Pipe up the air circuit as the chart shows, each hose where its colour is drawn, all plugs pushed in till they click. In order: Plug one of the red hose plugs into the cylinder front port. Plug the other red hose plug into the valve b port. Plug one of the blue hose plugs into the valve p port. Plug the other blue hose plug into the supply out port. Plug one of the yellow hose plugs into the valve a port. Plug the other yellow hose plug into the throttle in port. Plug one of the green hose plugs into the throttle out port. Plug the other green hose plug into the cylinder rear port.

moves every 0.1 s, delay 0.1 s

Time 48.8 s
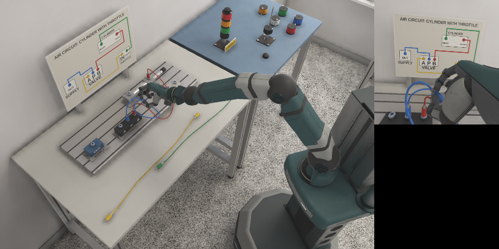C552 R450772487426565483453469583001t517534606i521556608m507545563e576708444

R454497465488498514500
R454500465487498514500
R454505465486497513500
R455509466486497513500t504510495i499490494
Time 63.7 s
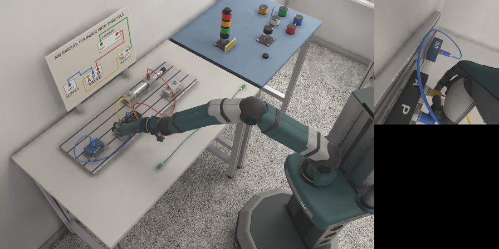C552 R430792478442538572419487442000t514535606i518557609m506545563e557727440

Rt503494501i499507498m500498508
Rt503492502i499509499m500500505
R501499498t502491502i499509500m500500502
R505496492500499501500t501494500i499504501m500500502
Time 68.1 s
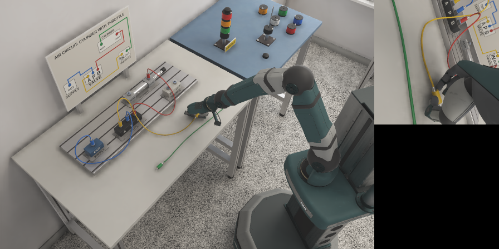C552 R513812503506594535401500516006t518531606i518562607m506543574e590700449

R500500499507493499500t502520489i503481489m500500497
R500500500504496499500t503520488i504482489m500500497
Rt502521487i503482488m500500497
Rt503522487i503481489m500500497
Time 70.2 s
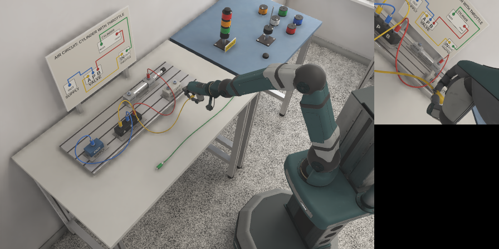C552 R505790512474595518426468559002t517535606i518558607m506545563e598696446

R490488516488515520500
R489489516487515520500
R488490517487514520500
R488492518487513521500
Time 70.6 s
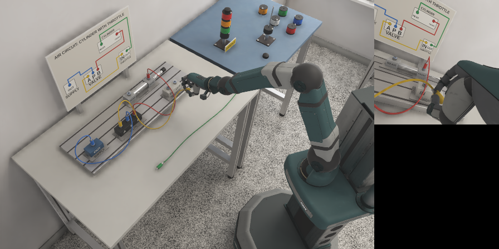C552 R499784518450586509453464581002t517535606i518558607m506545563e596697449

R488493518487512522500
R487495519487512522500
R486497520486511522500
R485500521486510522500
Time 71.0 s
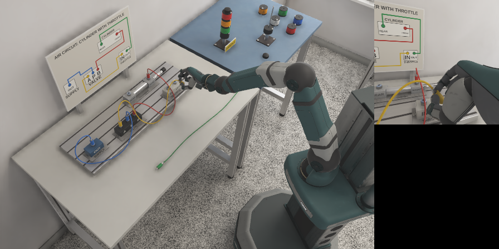C552 R492780526426567505480472594002t517535606i518558607m506545563e592701453

R484501521486509522500
R485507519487508522500
R486513516489506520500
R490519510492503513500
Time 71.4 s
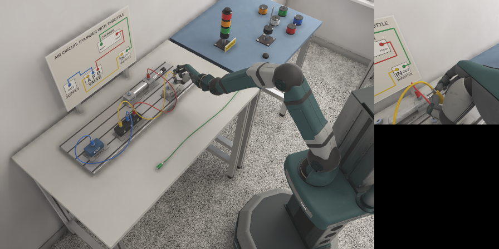C552 R484780534409540504500490599002t517535606i518558607m506545563e585708460

R494521502496501506500
R494514495499499502500
R492507490500498501500
R490502487500498500500
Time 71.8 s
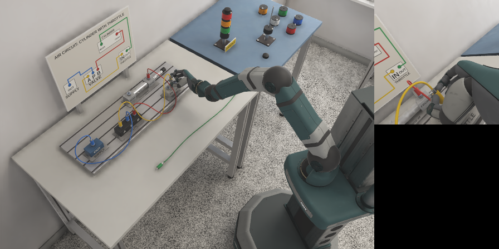C552 R480788535404529503503498600002t517535606i518558607m506545563e578715464

R489501486500497500500
R488501485500497500500
R488503485500497500500
R489503487500497500500
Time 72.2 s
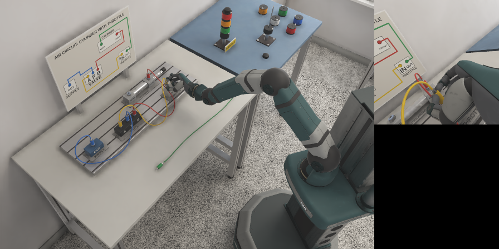C552 R475789529404529499498498600002t517535606i518558607m506545563e576716462

R491502489
R497499496t503510496
R504497504
R509496510500502500500
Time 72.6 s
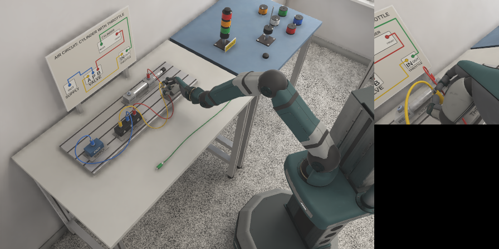C552 R472789526404529497496498600002t517535606i518558607m506545563e575716461

R511496513500503500500
R511498513
R509499511500502500500
R505499507
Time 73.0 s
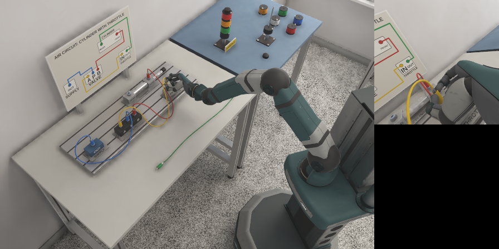C552 R477788531404529501500498600002t518535606i518558607m506545563e578715463

hold
hold
R501500500500500500500
hold
R500499500501500500500
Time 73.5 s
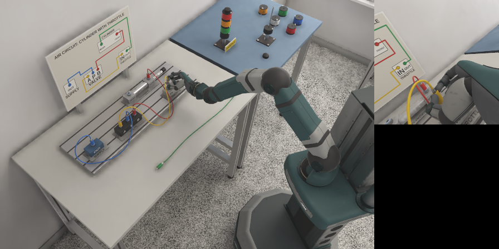C552 R478788532404529502501498600002t519535606i518558607m506545563e578715463

R499499501502500499500
R499499501503499499500
R499500501503500500500
R500502500502500500500
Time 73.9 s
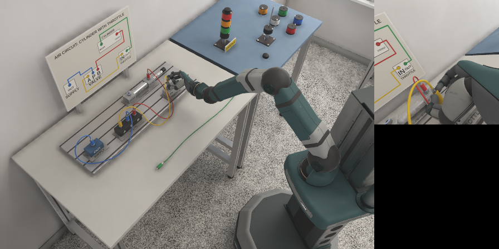C552 R477787533404529502500494600002t519535606i518558607m506545563e578716463

R500505500
R500506500
R500505500
R500504500
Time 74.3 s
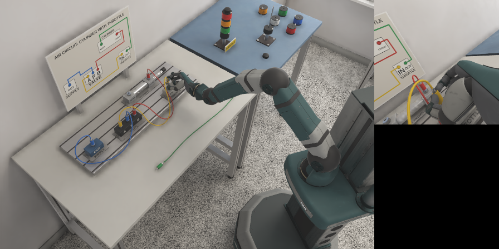C552 R477789533404529502500493600002t519535606i518558607m506545563e577717464

R501505499
R501506499501500500500
R501506499
hold
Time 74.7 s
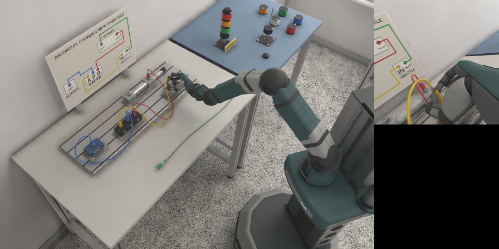C552 R478790533404529502500492600002t520535606i518558607m506545563e577717464

hold
Rt499509495
hold
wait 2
R501506499500500499500t499512494i503488493
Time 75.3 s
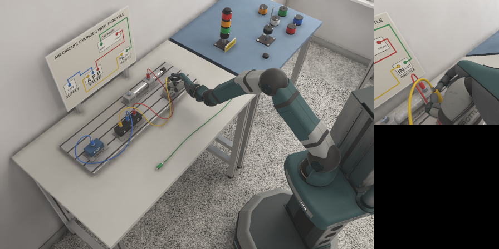C552 R478790533404529502500492600002t520535606i518558607m506545563e576718464

R501508499501500499500t500519489i504482488m500500501
R501509499t500520487i502481486
R500510501502500500500t500521487i499482487
R500513500503500499500i502481486
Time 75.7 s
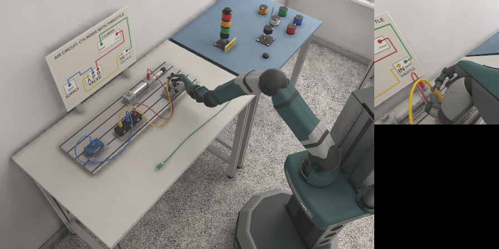C552 R478791532404529503500490600001t520535606i521558607m506545563e576718465

R500514498503499499500m500500499
R501513498t499520487
R501512499500500499500
hold
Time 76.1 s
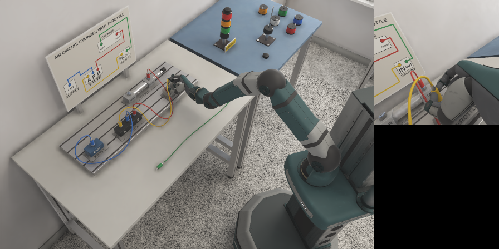C552 R478793533404529503499485599000t522536606i519558607m506545563e575720466

hold
R501504500t499510494i502489494
R501500500500500500500t500499500i500499500
R500499500t500498500i499502500
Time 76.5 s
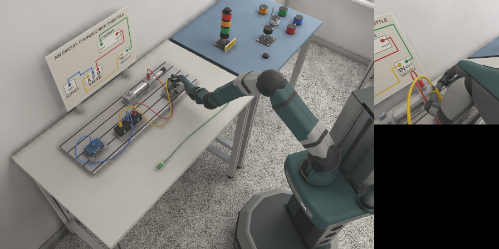C552 R478793533404529504499485599001t522536606i520558608m506545562e575720466

Rt500496500i499504500
R500499500t499493500i499507499m500499503
R501499500t496492501i498507500m500499506
R509497499500501500500t496496500i498504500
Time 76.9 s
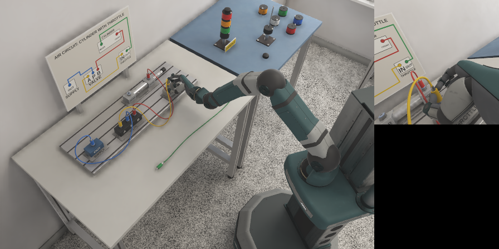C552 R478793533404529504499485599010t522530606i519564607m506544564e575720465

R517494499t497498500i499503500m500500506
R522488498501502499500t498499500m500500506
R522484497501502497500i500501500
R519473494503500493500m500500503
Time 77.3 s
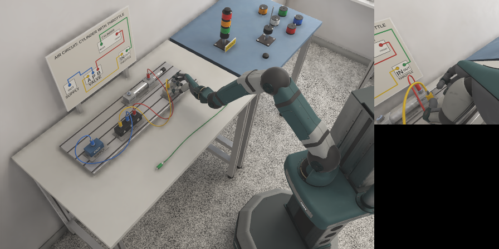C552 R484790532405529506501484599015t518526606i517568607m506544571e579715464

R517462492505499489500
R520457492508498484500
R525459493510497480500
R531472499510497477500
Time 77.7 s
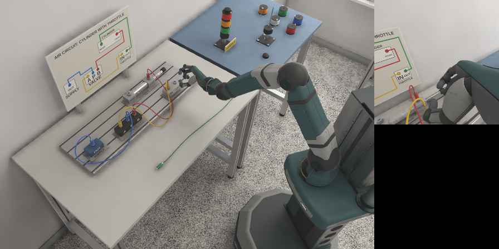C552 R495773529412547508496475597015t517526606i517568607m506544574e595699452

R536488504510498475500
R540502509510497475500
R543509512509497475500
R544512514508496474500
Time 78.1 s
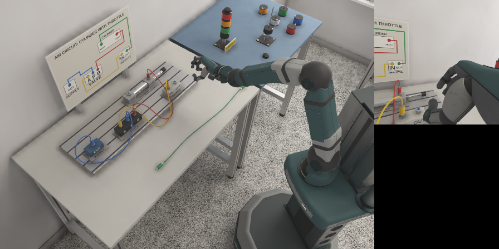C552 R512771532434574515481464591015t517526606i517568607m506544574e605693447

R544513514507495474500
R546514514506494474500
R547514515506493474500
R547515515504492474500
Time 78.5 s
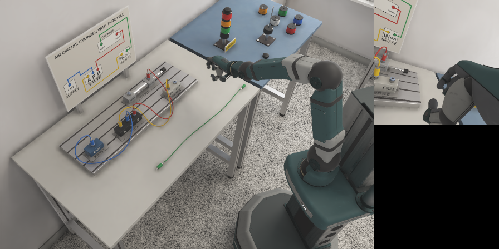C552 R530776537461590520463465586015t517526606i517568607m506544574e610692446

R547515515503492474500
R548515516502491475500
R548516515501490475500
R543521514500490479500
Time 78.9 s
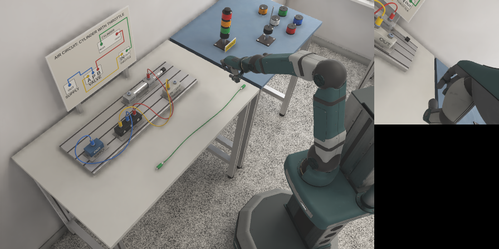C552 R551783543495597522441479578015t517526606i517568607m506544574e613692447

R536526512499492483500
R527531509499494487500
R519534506499495492500
R511532503500498495500
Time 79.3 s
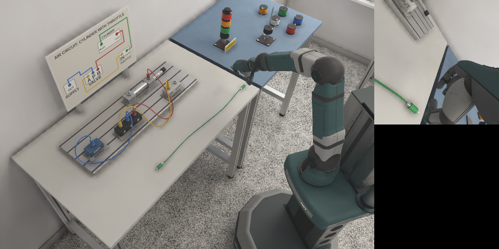C552 R567794548518596522428497570015t517526606i517568607m506544574e613694453

R505525502500499498500
R502514501
hold
hold
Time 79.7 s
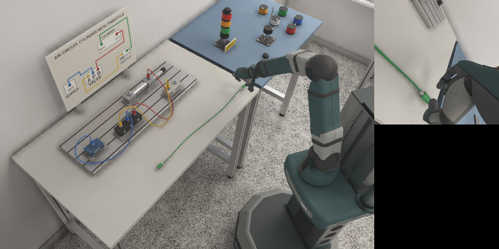C552 R570805549521595522427500568015t517526606i517568607m506544574e611697459

hold
R500507500
R499515500t500505500i500495500
R499518500
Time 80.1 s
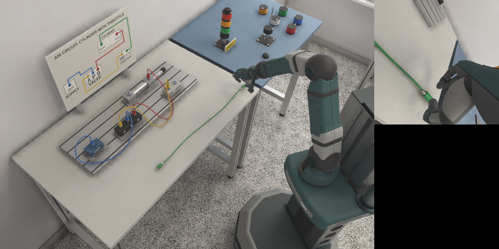C552 R570807549521595523427500568015t517526606i517568608m506544574e610697460

R500515499i501495500
R500509499i501495500
Rt500501500i500495500
Rt500502500i500495500
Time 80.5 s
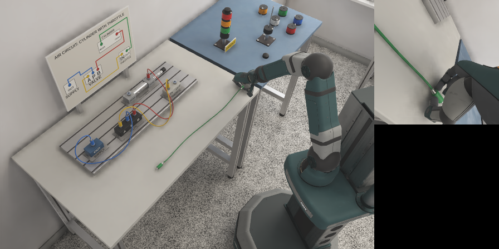C552 R570813549521595523427500568007t517531606i518561608m506544574e609699463

R500500500t500503500i500495500
Rt501504500i501495500
Rt501502498i501497498m500500499
Rt501507496i501494496m500500497
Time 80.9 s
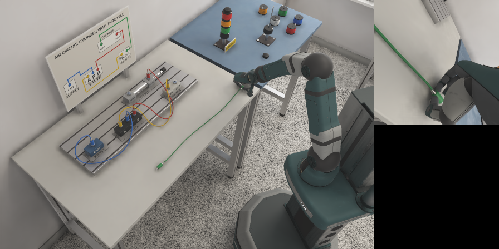C552 R570813549521595523427500568003t518532607i519557608m506544574e609699463

Rt501511494i502491494
Rt501510495m500500497
Rt501511495i502489494m500500497
R500493500500502502500t501508497i501491496m500500497
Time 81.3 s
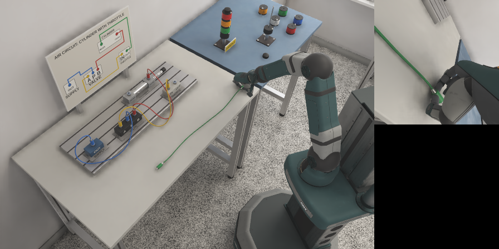C552 R570813549521595523427500568002t518534606i519557608m507544570e609699463

R499482500500505504500t500504498i500494497m500500497
R494471499500508509500t500504498i501494497m500500497
R488465499500511513500m500500497
R479465498500513517500m500500497
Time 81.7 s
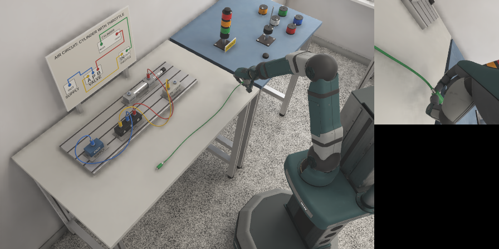C552 R568804549514597521434493574002t518534606i519557608m507544567e611697459

R470468498500514521500m500500497
R465471498499514523500m500501498
R464473497498513524500t500506498i501492496
R462476496497512524500t500507497i501491495m500501499
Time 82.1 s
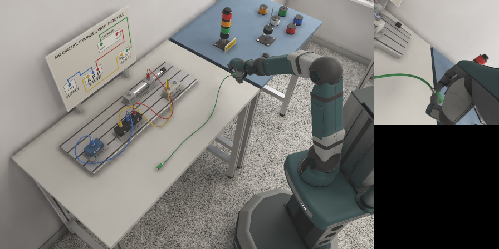C552 R552788548483597519459475588002t518534606i519557608m507545563e611693452

R461477497497511525500t501508496i502490494
R460479497496510525500t501510495i502489493
R459481496495509526500i502488493
R457485496494508526500
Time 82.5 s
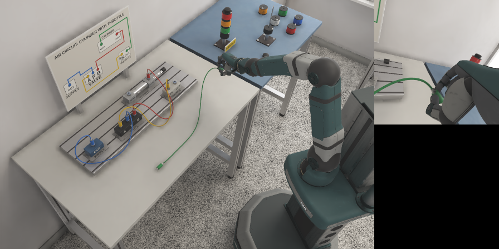C552 R536780547455587518481470593002t518534606i518557608m507545563e609694451

R455488496493506525500
R453491496493505525500
R451494496492504526500
R449496496491503526500
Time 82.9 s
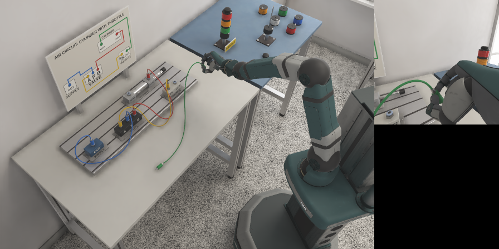C552 R515774545427567515500477597002t518534606i518557608m507545563e603696453

R449499496490502526500
R452503496490502524500
R458507496491501520500
R468515497493500515500
